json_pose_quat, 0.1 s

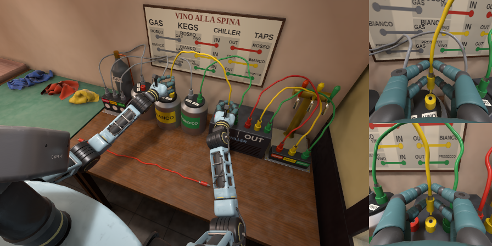R 740 -192 257, 100 3 -2, 3 -100 0, 3, tips 18 -11 130, 19 8 130, -19 12 131, -19 -14 131. L 781 115 296, 99 -15 -2, -15 -99 0, 3, tips 19 11 130, 19 -8 130, -19 -12 131, -19 14 131. Base. Camera 48 -255 806, 66 27 -70, 37 -93 -1
{"right": {"position": [0.740, -0.192, 0.257], "rotation": [0.013, -0.715, -0.011, -0.699], "gripper": 0.003, "thumb": [0.018, -0.011, 0.130], "index": [0.019, 0.008, 0.130], "middle": [-0.019, 0.012, 0.131], "ring": [-0.019, -0.014, 0.131]}, "left": {"position": [0.781, 0.115, 0.296], "rotation": [0.055, 0.712, -0.054, 0.698], "gripper": 0.003, "thumb": [0.019, 0.011, 0.130], "index": [0.019, -0.008, 0.130], "middle": [-0.019, -0.012, 0.131], "ring": [-0.019, 0.014, 0.131]}, "base": [0.000, 0.000, 0.000]}

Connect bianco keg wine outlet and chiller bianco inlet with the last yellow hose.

{"right": {"position": [0.738, -0.192, 0.242], "gripper": 0.000, "thumb": [0.018, 0.010, 0.118], "index": [0.019, -0.024, 0.108], "middle": [-0.019, -0.024, 0.107], "ring": [-0.019, 0.023, 0.107]}, "left": {"position": [0.778, 0.117, 0.283], "gripper": 0.000, "thumb": [0.019, -0.011, 0.118], "index": [0.019, 0.024, 0.108], "middle": [-0.019, 0.024, 0.107], "ring": [-0.019, -0.022, 0.108]}}
